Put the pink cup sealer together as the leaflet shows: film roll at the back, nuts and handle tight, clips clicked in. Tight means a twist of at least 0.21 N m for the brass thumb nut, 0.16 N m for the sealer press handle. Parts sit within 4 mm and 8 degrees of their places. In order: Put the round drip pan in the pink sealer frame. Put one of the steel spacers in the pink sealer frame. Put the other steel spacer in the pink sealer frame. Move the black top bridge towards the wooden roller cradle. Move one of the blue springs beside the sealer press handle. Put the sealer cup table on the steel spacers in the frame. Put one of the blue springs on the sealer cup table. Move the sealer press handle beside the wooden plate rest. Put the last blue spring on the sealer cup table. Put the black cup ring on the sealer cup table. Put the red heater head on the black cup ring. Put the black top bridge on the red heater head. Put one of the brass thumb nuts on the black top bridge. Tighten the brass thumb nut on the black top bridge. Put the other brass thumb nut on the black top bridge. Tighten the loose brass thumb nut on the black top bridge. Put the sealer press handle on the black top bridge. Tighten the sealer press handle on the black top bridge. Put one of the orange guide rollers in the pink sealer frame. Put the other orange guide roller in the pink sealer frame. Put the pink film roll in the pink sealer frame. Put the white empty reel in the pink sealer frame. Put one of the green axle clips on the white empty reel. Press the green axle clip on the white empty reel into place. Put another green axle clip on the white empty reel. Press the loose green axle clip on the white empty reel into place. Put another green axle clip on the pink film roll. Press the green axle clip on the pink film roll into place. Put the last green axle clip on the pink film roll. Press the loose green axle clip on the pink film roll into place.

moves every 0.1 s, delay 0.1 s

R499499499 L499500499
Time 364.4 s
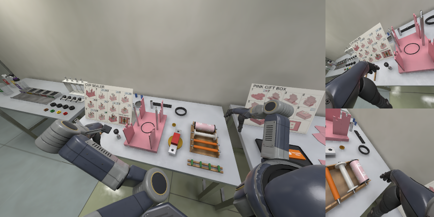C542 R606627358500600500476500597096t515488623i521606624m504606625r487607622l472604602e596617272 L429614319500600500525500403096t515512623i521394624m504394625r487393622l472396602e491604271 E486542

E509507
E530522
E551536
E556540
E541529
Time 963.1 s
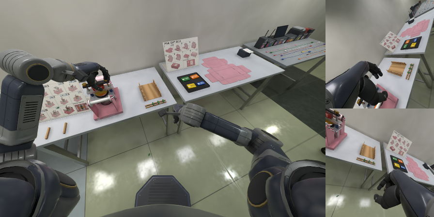C552 R516627330489599500501500600005t515532624i515561625m506544574r490540566l479539560e594603288 L432580348506597525475526407044t515483624i524424625m506424625r490460566l479460559e384591269 E500552

B484477480
B489485487
hold
hold
hold
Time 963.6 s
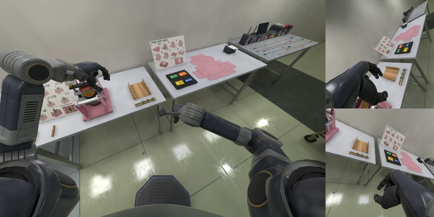C552 R516627330489599500501500600005t515532624i515561625m506544574r490540566l479539560e594603288 L432580348506597525475526407044t515483624i524424625m506424625r490460566l479460559e385591269 E500552

hold
hold
hold
Lt500501501i500498501
Lt500506501i499491502m500509496
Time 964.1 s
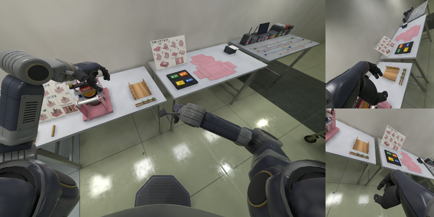C552 R517627330489599500501500600005t515532624i515561625m506544574r490540566l479539560e594603288 L432580348507597525475526407044t515483624i524424625m506424625r490460566l479460559e385591269 E500552

Lt500516502i496482502m499522482
L500500500t500524499i495476499m500530464
Lt500522498i494480497m501523460
Lt500514497i495489497m501510470
Lm501503488
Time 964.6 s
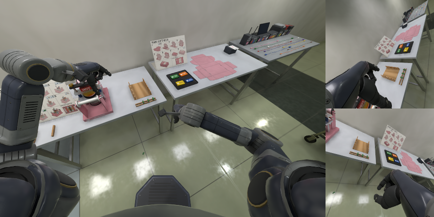C552 R517627330490599500501500600005t515532624i515561625m506544574r490540566l479539560e595603287 L432580348507597525475525407069t515510624i517395624m506457580r490460566l479460559e385591268 E500552

Lm500500495
Lm500500497
R506495501501499500500t500492500i500508500 L501506499500500501500t500488501i500507501m500499497
R517484505503498499500t500483500i500517500 L502520499500500504500t500483502i500511502
R528474508504496499500t500479500i500521500 L504534499500500506500t500485501i500512501
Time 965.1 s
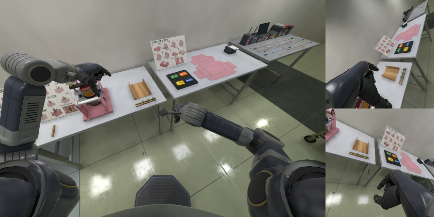C552 R520624331490600502500498600016t515525624i516569625m506544574r490540566l479539560e597602286 L433584348504597524474525407058t515502624i515402625m506456574r490460566l479460559e386593267 E500552

R535467511505495499500 L505545500500501508500t500488500i500513500
R538465512506494499500e528481482 L505550500500501509500t500489500i500511500e512527482
R539464512506494498500e527481481 L504551500500501509500t500494500i500512500e513526481
R539464512506494498500e524483480 L504551500501501509500t500495500i500505500e515526481
R538464512506494499500e521485479 L504552500501500509500t500497500i500505500e517525481
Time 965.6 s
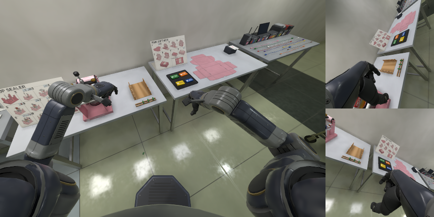C552 R540605339492599511488488599038t515510624i515583625m506544574r490540566l479539560e611593277 L434611349489596525469520407035t515488625i515419626m506456574r490460566l479460559e393608258 E500552

R538464512506495499500e518486480 L503551500500500509500e518522482
R538464512506495499500e515487482 L503551500500501509500t500499500i500503500e519520482
R537466512506495498500e512488484 L504552501500501509500t501490498i501513498m500500498r500500498l500500499e519519483
R536467511506495498500e510489487 L504552500500500509500t500498500i500503500m500501500r500500499l500501500e519517485
R531471510505495499500e507491491 L503552500500500508500t500501500i500497500m500500501r500500501
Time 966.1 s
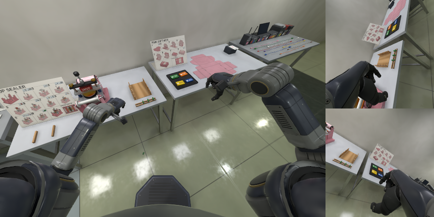C552 R560586346493597521478478595039t515510624i515583625m506544574r490540566l479539560e619585267 L435640350473593524465514407022t516480624i516429625m506456573r490460565l479461559e403619248 E500552

R523478507504496499500e504493495 L503552500500501508500i499493501r500500501l500500501
R514486504e503496497 L503552501501501509500
L503552501501501509500
L503552500500501509500
R499500499 L503552500500500509500
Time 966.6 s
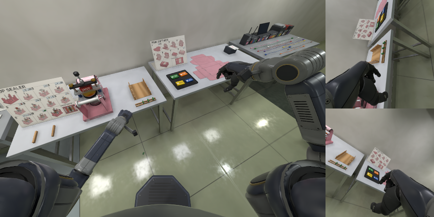C552 R567580349493597524475475593039t515510624i515583625m506544574r490540566l479539560e620583265 L436669351458587525462508408030t515484624i515422626m506456575r490460566l478461560e414626243 E500552

L503551500501500509500
L503551501501501509500
L503550501500501508500
L503549500500500508500e522506511
L502542499500500507500
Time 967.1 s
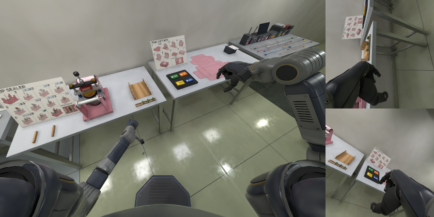C552 R567580349493597524475475593039t515510624i515583625m506544574r490540566l479539560e620583265 L438697352445579525460502408030t515484624i515422626m506456575r490460566l478461560e428631246 E500552

L501530500501501505500
L500518500501500503500
L500508500
L499501500
hold
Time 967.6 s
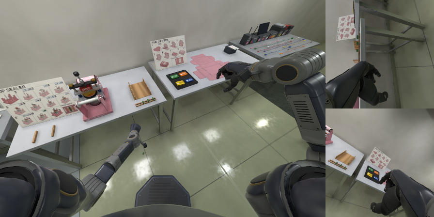C552 R567580349493597524475475593039t515510624i515583625m506544574r490540566l479539560e620583265 L438706352441576526460500408030t515484624i515422626m506456575r490460566l478461560e430631250 E500552

hold
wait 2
R498499499 L499499500
hold
R498499498 L499499499
hold
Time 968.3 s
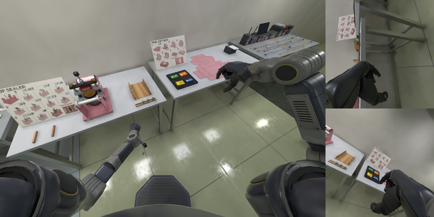C552 R567580349493597524475475593039t515510624i515583625m506544574r490540566l479539560e620583266 L438706352441576526460500408030t515484624i515422626m506456575r490460566l478461560e429631250 E500552

hold
hold
R499500499 L499501499
R499503499e500504500 L499504499e499504501
R499507499e500508500 L499507499e499509500
R499510499e500512501 L499510499e499512500
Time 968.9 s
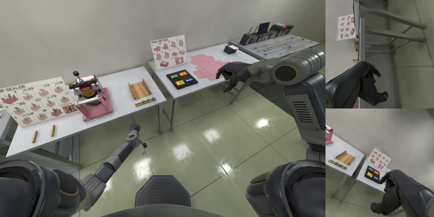C552 R567580349493597525475475593039t515510624i515583625m506544574r490540566l479539560e620583266 L438706352441576526460500408030t515484624i515422626m506456575r490460566l478461560e429631250 E500552

R500513499e500514501 L500513499e499514501
R500516499e500517500 L500516500e500517501
R499519499e500520500 L500519500e500519501
R499522499e499522500 L500522499e499520502
R499524499e499525499 L499525499e499520503
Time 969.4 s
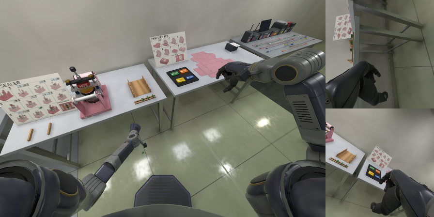C552 R567580349493597524475475593039t515510624i515583625m506544574r490540566l479539560e620584265 L438707352441576526460500408030t515484624i515422626m506456575r490460566l478461560e429631251 E500552

R499524499e499524499 L499524499e499520503
R499521499e500521500 L499520499e499520501
R499520499e500521500 L500520499e500520501
R500519498e500521500 L500520499e500520501
R500519499e500521500 L500520499e499520501
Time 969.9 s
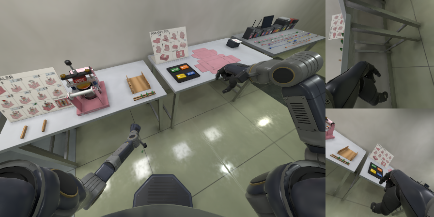C552 R567582349493597525475475593039t515510624i515583625m506544574r490540566l479539560e620585265 L438708352441576526460500408030t515484624i515422626m506456575r490460566l478461560e429631252 E500552

R499520499e500521500 L499520500e499520501
R499519499e500520501 L499519500e500520500
R499519499e500520500 L500520499e500520500
R499519499e500520500 L500519499e499520500
R499520499e500521500 L500520499e499520501
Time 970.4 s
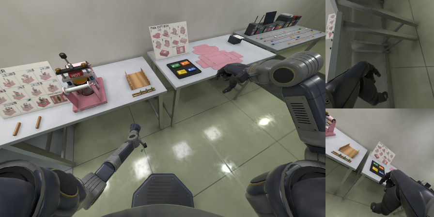C552 R567581349493597525475475593039t515510624i515583625m506544574r490540566l479539560e620584265 L438708352441576526460500408030t515484624i515422626m506456575r490460566l478461560e429631252 E500552

R499519499e500521500 L499520499e499520501
R499519499e500520500 L499519499e500520500
R500518499e500520500 L499518500e500520500
R500518499e500520500 L500519499e500520500
R499519499e500520500 L500519499e499520501
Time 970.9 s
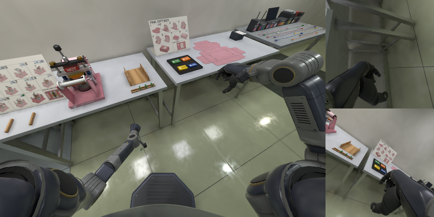C552 R567581349493597525475475593039t515510624i515583625m506544574r490540566l479539560e620584265 L438708352441576526460500408030t515484624i515422626m506456575r490460566l478461560e429631251 E500552

R499519499e500520500 L500519499e499520500
R499520499e500521500 L499521500e500520501
R499520499e500521500 L500521500e500520501
R499519499e500521500 L500519499e499520500
R500518499e500520500 L500518499e499520500
